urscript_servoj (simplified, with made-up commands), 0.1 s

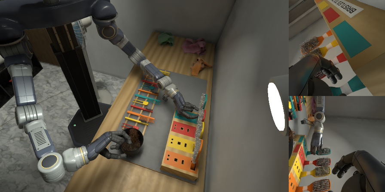R joints 9 64 -28 40 104 -80 -134, 660 19 252, 53 71 -47, -62 70 36, 34, tips 15 22 124, 23 71 125, 6 71 125, -10 41 66, -21 39 60. L joints 78 36 -76 81 32 -6 -83, 628 443 132, 74 66 -13, -66 75 1, 28, tips 15 -24 125, 23 -68 125, 6 -67 125, -10 -43 56, -22 -42 51. Torso joints 582. Base. Camera 884 -60 850, -52 35 -78, 51 86 4
right: servoj([0.1507, 1.1145, -0.4801, 0.6917, 1.8094, -1.3967, -2.3306])
right: rq_move(164)
right: set_thumb([0.015, 0.022, 0.124])
right: set_index([0.023, 0.071, 0.125])
right: set_middle([0.006, 0.071, 0.125])
right: set_ring([-0.010, 0.041, 0.066])
right: set_little([-0.021, 0.039, 0.060])
left: servoj([1.3562, 0.6257, -1.3319, 1.4111, 0.5612, -0.1094, -1.4544])
left: rq_move(181)
left: set_thumb([0.015, -0.024, 0.125])
left: set_index([0.023, -0.068, 0.125])
left: set_middle([0.006, -0.067, 0.125])
left: set_ring([-0.010, -0.043, 0.056])
left: set_little([-0.022, -0.042, 0.051])
set_torso([0.582])
set_base([0.000, 0.000, 0.0000])

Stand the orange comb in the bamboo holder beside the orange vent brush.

right: servoj([0.1512, 1.1139, -0.4803, 0.6938, 1.8090, -1.3963, -2.3294])
right: set_ring([-0.010, 0.041, 0.065])
left: servoj([1.5358, 0.5585, -1.4161, 1.6166, 0.5344, -0.2225, -1.4771])
left: rq_move(175)
left: set_thumb([0.015, -0.023, 0.125])
left: set_index([0.023, -0.069, 0.125])
left: set_middle([0.006, -0.069, 0.125])
left: set_ring([-0.010, -0.042, 0.060])
left: set_little([-0.022, -0.040, 0.056])
set_base([0.000, 0.000, -0.0004])
